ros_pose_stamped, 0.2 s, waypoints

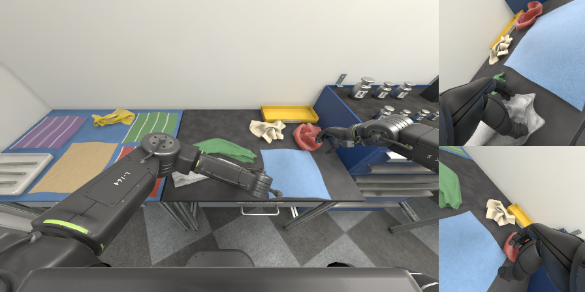R 496 -409 953, 0 0 -100, 98 18 0, 44, tips 13 11 104, 18 67 105, 3 68 105, -11 68 102, -23 70 92. L 419 -143 814, 4 6 -100, -97 25 -3, 57, tips 13 -4 105, 20 -73 105, 5 -73 105, -9 -34 55, -18 -33 50. Base. Head 0 50. Camera 130 -3 1395, 64 0 -77, 0 -100 0
right_pose: {position: {x: 0.4958, y: -0.4091, z: 0.9529}, orientation: {x: -0.641, y: -0.767, z: -0.001, w: 0.000}}
right_gripper: {position: 0.0444}
right_thumb: {thumb_x: 0.0125, thumb_y: 0.0108, thumb_z: 0.1042}
right_index: {index_x: 0.0175, index_y: 0.0674, index_z: 0.1054}
right_middle: {middle_x: 0.0034, middle_y: 0.0682, middle_z: 0.1054}
right_ring: {ring_x: -0.0106, ring_y: 0.0683, ring_z: 0.1021}
right_little: {little_x: -0.0230, little_y: 0.0701, little_z: 0.0918}
left_pose: {position: {x: 0.4192, y: -0.1434, z: 0.8136}, orientation: {x: -0.612, y: 0.790, z: 0.012, w: 0.037}}
left_gripper: {position: 0.0566}
left_thumb: {thumb_x: 0.0128, thumb_y: -0.0041, thumb_z: 0.1047}
left_index: {index_x: 0.0202, index_y: -0.0732, index_z: 0.1055}
left_middle: {middle_x: 0.0050, middle_y: -0.0735, middle_z: 0.1053}
left_ring: {ring_x: -0.0086, ring_y: -0.0339, ring_z: 0.0552}
left_little: {little_x: -0.0183, little_y: -0.0328, little_z: 0.0501}
base: {forward: 0.0000, left: 0.0000, turn_left: 0.000}
head: {pan: -0.001, tilt: 0.874}

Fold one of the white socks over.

right_pose: {position: {x: 0.4962, y: -0.4092, z: 0.9525}, orientation: {x: -0.641, y: -0.767, z: -0.001, w: 0.000}}
right_gripper: {position: 0.0446}
right_thumb: {thumb_x: 0.0127, thumb_y: 0.0105, thumb_z: 0.1042}
right_index: {index_x: 0.0175, index_y: 0.0679, index_z: 0.1055}
right_middle: {middle_x: 0.0034, middle_y: 0.0680, middle_z: 0.1054}
right_ring: {ring_x: -0.0106, ring_y: 0.0690, ring_z: 0.1021}
right_little: {little_x: -0.0228, little_y: 0.0706, little_z: 0.0916}
left_pose: {position: {x: 0.4193, y: -0.1427, z: 0.8102}, orientation: {x: -0.612, y: 0.790, z: 0.012, w: 0.037}}
left_gripper: {position: 0.0563}
left_thumb: {thumb_x: 0.0130, thumb_y: -0.0053, thumb_z: 0.1045}
left_index: {index_x: 0.0203, index_y: -0.0734, index_z: 0.1055}
left_middle: {middle_x: 0.0049, middle_y: -0.0738, middle_z: 0.1058}
left_ring: {ring_x: -0.0086, ring_y: -0.0340, ring_z: 0.0552}
left_little: {little_x: -0.0181, little_y: -0.0328, little_z: 0.0502}
base: {forward: -0.0002, left: 0.0000, turn_left: 0.000}
head: {pan: 0.001, tilt: 0.874}
